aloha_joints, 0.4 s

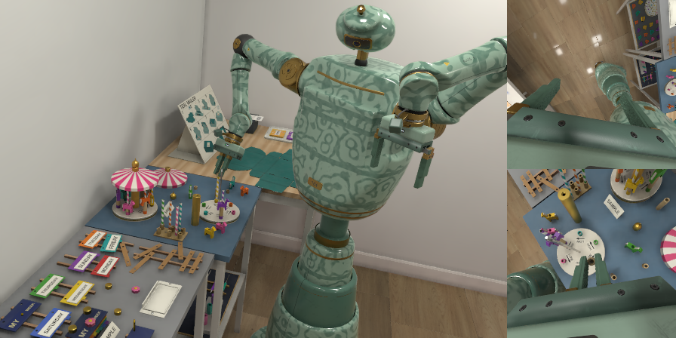R joints 28 102 -100 130 -29 -28 -65, 195 -422 143, 50 11 -86, 23 -97 1, 14. L joints 9 140 0 125 161 -83 47, 300 350 502, 0 0 -100, 0 -100 0, 110. Torso joints 467. Base. Camera 1250 880 948, -62 -66 -42, -76 65 11
[0.159, 2.445, 0.004, 2.183, 2.813, -1.450, 0.825, 1.00, 0.492, 1.785, -1.746, 2.262, -0.497, -0.491, -1.141, 0.12, 0.467, 0.000, 0.000, 0.000]

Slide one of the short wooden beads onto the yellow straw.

[0.159, 2.444, 0.004, 2.183, 2.813, -1.450, 0.824, 1.00, 0.486, 1.596, -1.819, 2.080, -0.627, -0.558, -0.972, 0.09, 0.467, 0.000, 0.000, 0.000]
